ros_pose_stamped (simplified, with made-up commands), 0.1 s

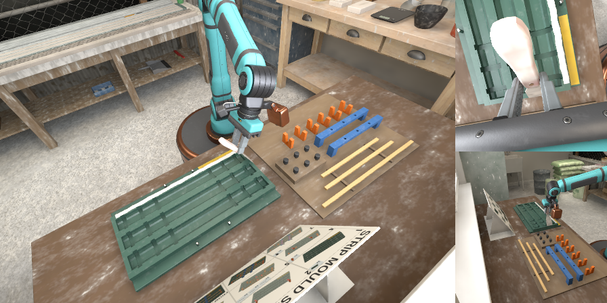R 495 -439 134, -12 -33 -94, -93 36 0, 25. Base. Camera 822 -851 695, -45 50 -74, 80 59 -9
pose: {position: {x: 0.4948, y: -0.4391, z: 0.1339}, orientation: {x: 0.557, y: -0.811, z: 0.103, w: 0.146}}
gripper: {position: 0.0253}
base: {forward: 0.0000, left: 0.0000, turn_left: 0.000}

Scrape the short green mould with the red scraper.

pose: {position: {x: 0.4753, y: -0.4727, z: 0.1589}, orientation: {x: 0.556, y: -0.811, z: 0.106, w: 0.147}}
gripper: {position: 0.0003}
base: {forward: 0.0001, left: -0.0001, turn_left: 0.000}
